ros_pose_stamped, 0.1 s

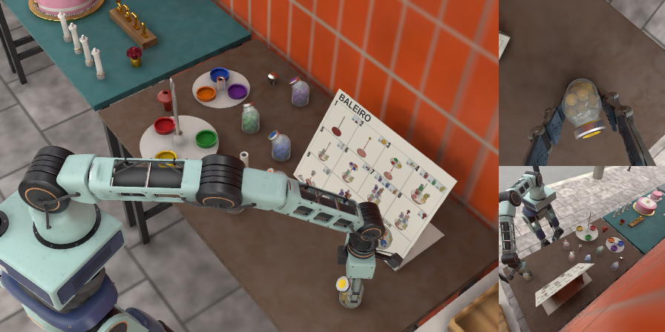R 385 -561 53, 0 0 -100, -85 -53 0, 54. Base. Camera -441 -831 1463, 54 38 -75, 57 -82 0
pose: {position: {x: 0.3855, y: -0.5606, z: 0.0530}, orientation: {x: -0.873, y: 0.487, z: -0.001, w: 0.002}}
gripper: {position: 0.0541}
base: {forward: 0.0000, left: 0.0000, turn_left: 0.000}

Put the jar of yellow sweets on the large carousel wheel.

pose: {position: {x: 0.3855, y: -0.5606, z: 0.0605}, orientation: {x: -0.873, y: 0.487, z: -0.001, w: 0.002}}
gripper: {position: 0.0438}
